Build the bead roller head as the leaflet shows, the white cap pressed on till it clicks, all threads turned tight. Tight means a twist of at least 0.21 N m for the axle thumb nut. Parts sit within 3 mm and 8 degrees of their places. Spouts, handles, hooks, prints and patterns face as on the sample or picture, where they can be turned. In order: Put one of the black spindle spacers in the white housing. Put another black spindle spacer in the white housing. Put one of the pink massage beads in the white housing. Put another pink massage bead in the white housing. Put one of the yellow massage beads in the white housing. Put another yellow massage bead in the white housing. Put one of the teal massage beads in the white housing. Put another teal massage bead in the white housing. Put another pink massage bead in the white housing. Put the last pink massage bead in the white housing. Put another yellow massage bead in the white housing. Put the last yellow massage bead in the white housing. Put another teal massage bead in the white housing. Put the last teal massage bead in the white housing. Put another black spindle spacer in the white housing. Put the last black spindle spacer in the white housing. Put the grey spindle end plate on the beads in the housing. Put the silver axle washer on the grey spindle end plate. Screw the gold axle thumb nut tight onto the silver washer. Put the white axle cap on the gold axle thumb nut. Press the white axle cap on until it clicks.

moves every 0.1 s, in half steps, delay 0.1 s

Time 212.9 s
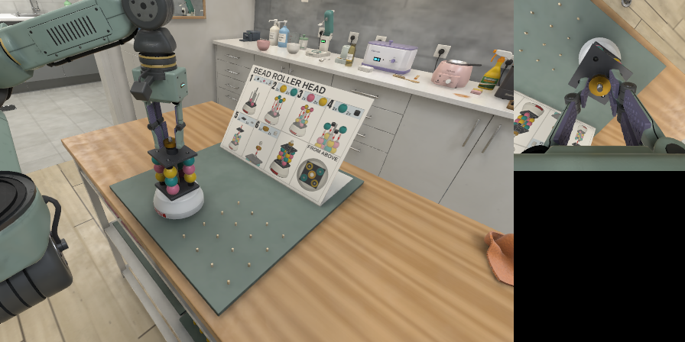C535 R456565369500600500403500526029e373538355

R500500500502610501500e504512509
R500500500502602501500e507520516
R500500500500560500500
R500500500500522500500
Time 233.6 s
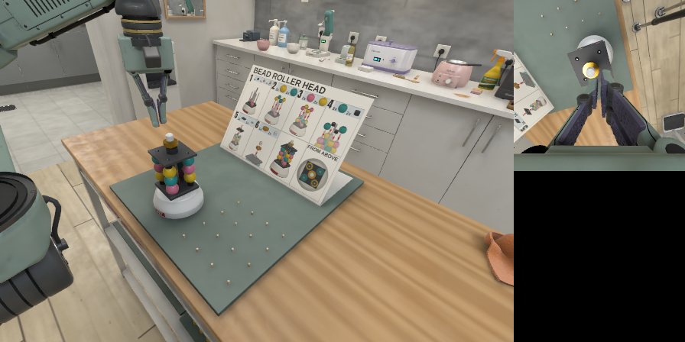C535 R450552369500600500411500455008e373532351

R435502503500500500540e453508458
R438500502500500500540e456502453
R452500502500500500540e468498460
R467500501499500502532e480498472
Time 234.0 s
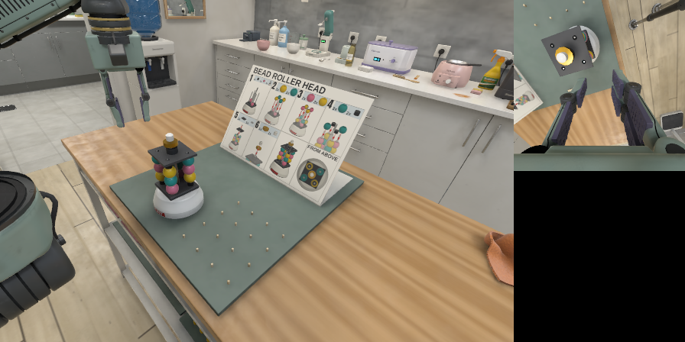C535 R437552369501600500411501455042e363535343

R483500501
hold
hold
hold
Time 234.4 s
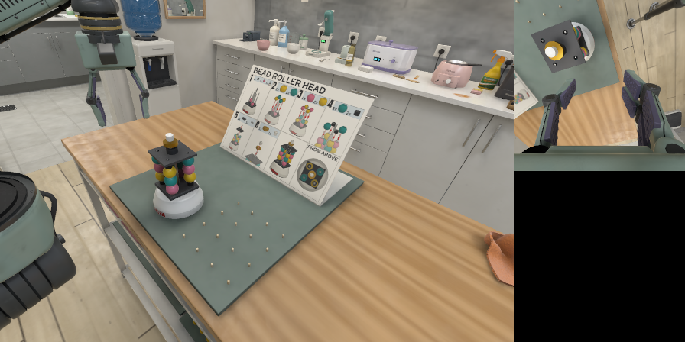C535 R433552369500600500410500455070e360535339

hold
hold
hold
hold
